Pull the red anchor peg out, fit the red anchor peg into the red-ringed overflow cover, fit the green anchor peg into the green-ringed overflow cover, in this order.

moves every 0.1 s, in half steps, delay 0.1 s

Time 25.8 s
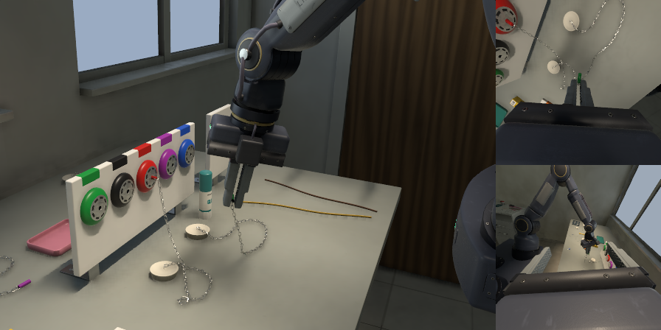C521 R568497497462519409410471532110e655461512 L499579421482598506597517517006e555467383

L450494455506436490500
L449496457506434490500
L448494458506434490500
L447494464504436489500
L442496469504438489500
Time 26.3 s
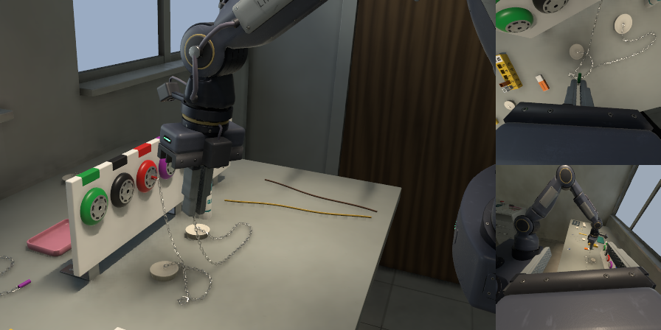C521 R568497497462519409410471532110e655461512 L486578410490599502573506568006e550471384

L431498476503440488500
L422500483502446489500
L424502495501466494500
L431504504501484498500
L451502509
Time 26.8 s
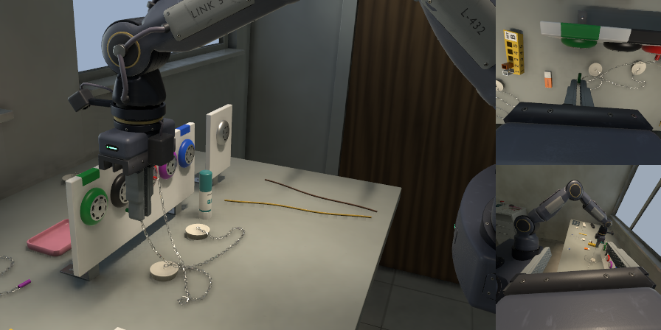C521 R568497497462519410410471532110e655461512 L467578406498600501538500592006e538483389

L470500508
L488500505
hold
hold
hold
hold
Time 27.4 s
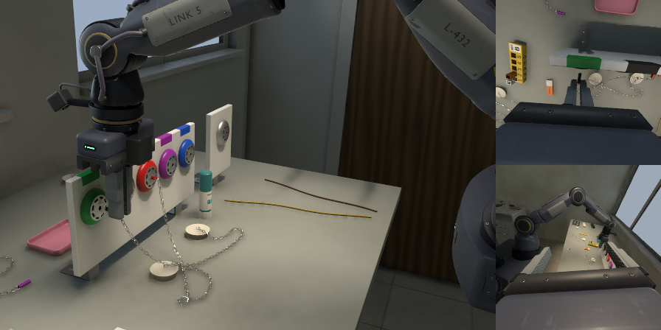C521 R568497497462519409410471532110e655461512 L462579408498600501538500593006e533489391

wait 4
L497498501501500503500
L494498503
L491498504501500503500
L493498505
L491498504
L492498502
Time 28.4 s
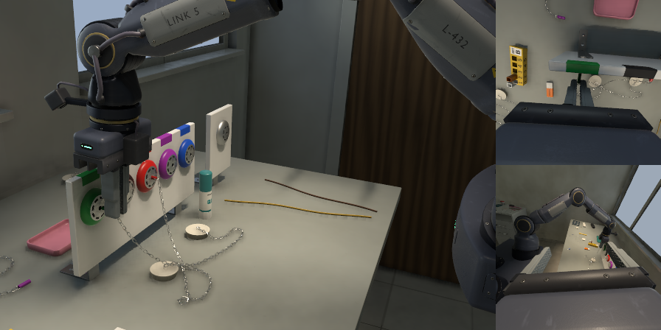C521 R568497497462519409410471532110e655461512 L460579409496600502538500593006e533489392

hold
L496498502
hold
hold
hold
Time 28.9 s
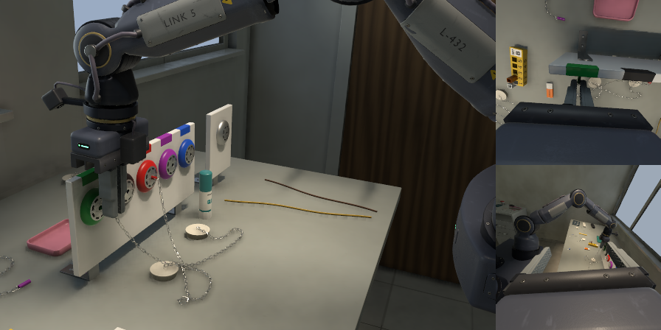C521 R568497497462519409410471532110e655461512 L459579409497600502538500593006e532491392

L501498498
L506498497
hold
L505500499
L500500500
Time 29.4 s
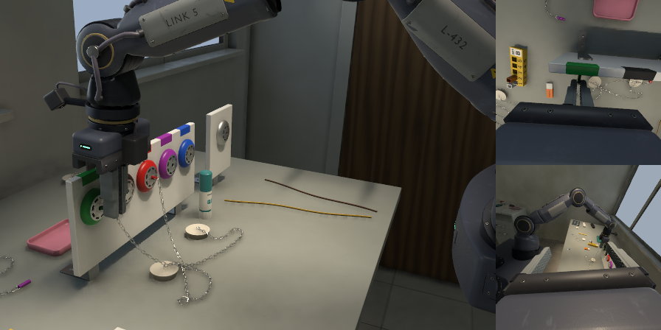C521 R568497497462519409410471532110e655461512 L460579409496600502538500593006e533490392

L497500501
L495498501
L494498503
hold
hold
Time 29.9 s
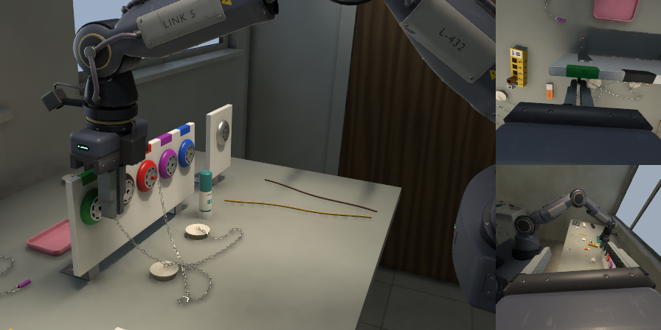C521 R568497497462519409410471532110e655461512 L459579409496600502538500593006e532491392

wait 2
L496498502
L493498505
L490498506
L488496505
L485496505
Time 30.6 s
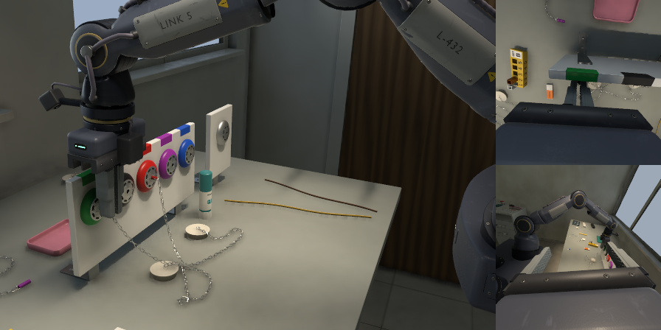C521 R568497497462519409410471532110e655461512 L458579410497600501538500593006e531492393

L485496505
L485496505
hold
hold
hold
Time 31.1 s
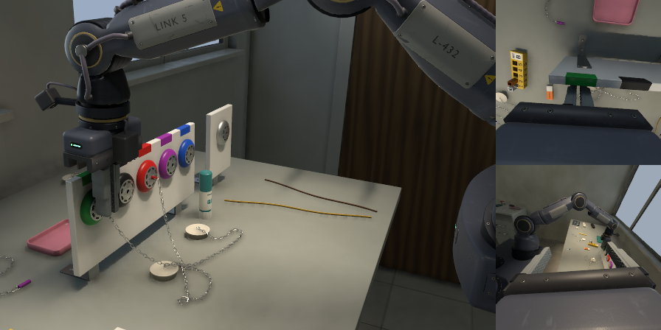C521 R568497497462519409410471532110e655461512 L457579410498600501538500593006e530494394

hold
L497498501
L501498498
L503498499
hold
L503498499
hold
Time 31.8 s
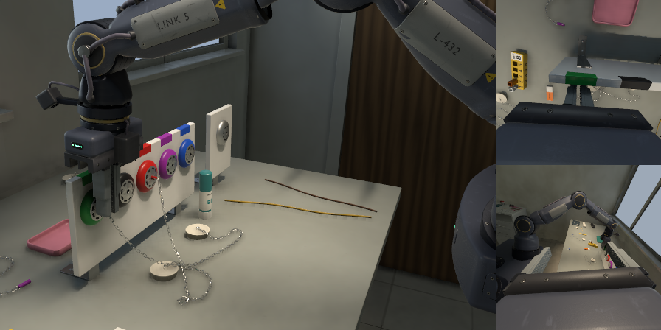C521 R568497497462519409410471532110e655461512 L457579410496600502538500593006e531493393

L503498499500500500527
hold
hold
hold
hold
hold
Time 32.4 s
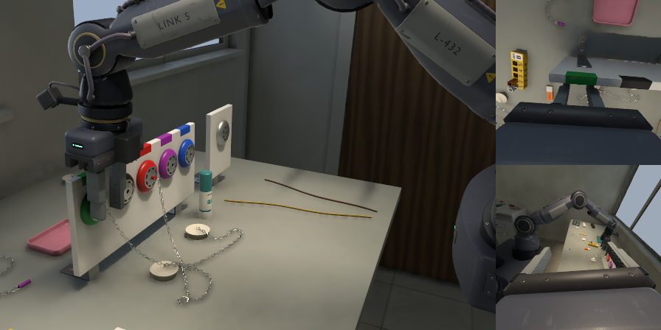C521 R568497497462519409410471532110e655461512 L457579410496600502538500593033e531492393

L504496498
L515486495
L530472488501500503500
L550454481500500512500
L564440473501498519500
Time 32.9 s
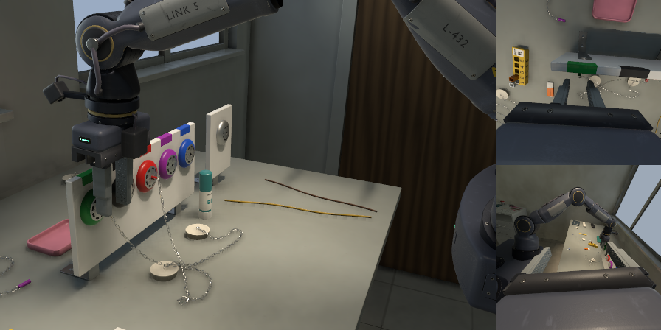C521 R568497497462519409410471532110e655461512 L460576408495600502538500593033e533489392

L577432466499498525500
L583432465500500528500
L581440468501500526500
L570452471501500522500
L550466478499500513500
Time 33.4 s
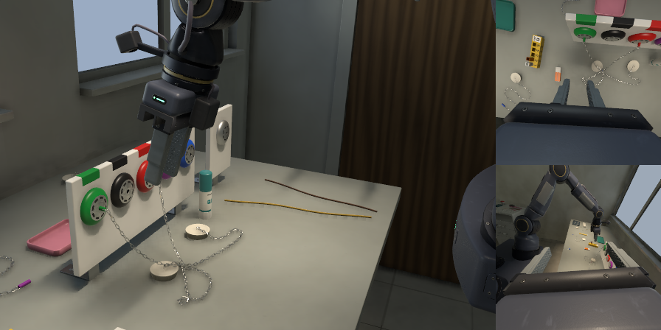C521 R568497497462519409410471532110e655461512 L479560400473596503536508593033e558466381

L531478486
L516490493
hold
L502498501500500500500
L502498501
hold
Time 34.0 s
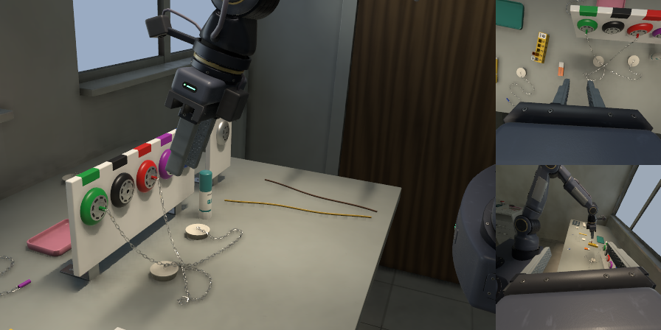C521 R568497497462519409410471532110e655461512 L485556398469595502536510593033e568461376

hold
hold
hold
hold
hold
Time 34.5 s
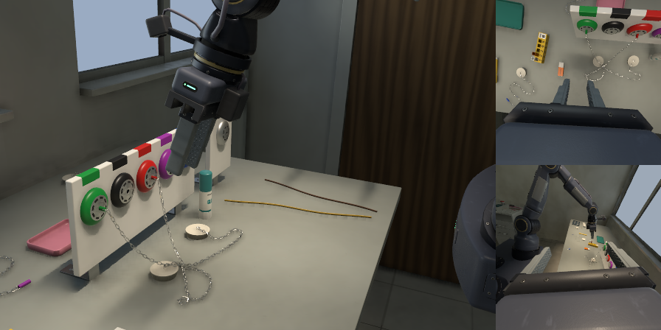C521 R568497497462519409410471532110e655461512 L485556398469595502536510593033e568461376

hold
hold
hold
hold
hold
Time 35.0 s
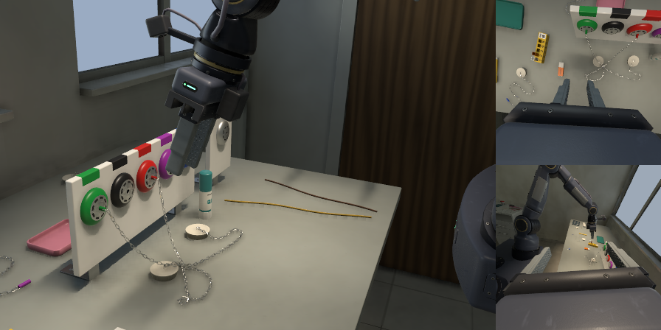C521 R568497497462519409410471532110e655461512 L485556398469595502536510593033e568461376

done
